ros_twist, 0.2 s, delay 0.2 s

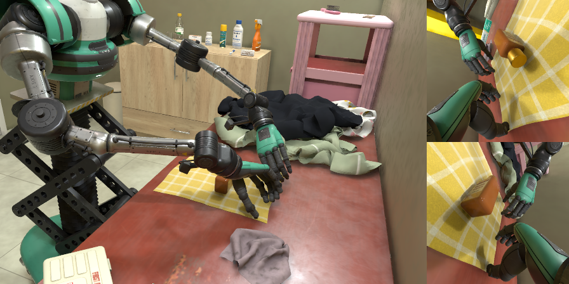R 683 -224 756, 54 -10 -84, 27 96 6, 56, tips 14 11 124, 21 82 126, 4 82 125, -13 82 121, -27 84 109. L 703 -54 756, 54 -1 -84, -6 100 -5, 55, tips 15 -11 124, 21 -82 125, 4 -82 125, -13 -83 122, -28 -85 109. Base. Camera 742 -926 1234, -24 88 -42, 96 28 5

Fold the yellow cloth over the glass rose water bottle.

right_twist: {linear: {x: -0.003, y: 0.004, z: -0.002}, angular: {x: 0.00, y: 0.00, z: 0.00}}
right_gripper: {position: 0.046}
right_thumb: {thumb_x: 0.002, thumb_y: 0.040, thumb_z: -0.005}
right_index: {index_x: -0.001, index_y: -0.011, index_z: -0.003}
right_middle: {middle_x: 0.000, middle_y: -0.005, middle_z: 0.000}
right_ring: {ring_x: 0.000, ring_y: -0.021, ring_z: 0.000}
right_little: {little_x: 0.000, little_y: -0.026, little_z: 0.000}
left_twist: {linear: {x: -0.001, y: -0.005, z: -0.001}, angular: {x: 0.00, y: 0.00, z: 0.00}}
left_gripper: {position: 0.046}
left_thumb: {thumb_x: 0.001, thumb_y: -0.045, thumb_z: -0.001}
left_index: {index_x: -0.002, index_y: 0.023, index_z: 0.003}
left_middle: {middle_x: 0.000, middle_y: 0.010, middle_z: 0.000}
left_ring: {ring_x: 0.000, ring_y: 0.028, ring_z: 0.000}
left_little: {little_x: 0.001, little_y: 0.027, little_z: -0.002}
cmd_vel: {linear: {x: 0.000, y: 0.000}, angular: {z: 0.00}}
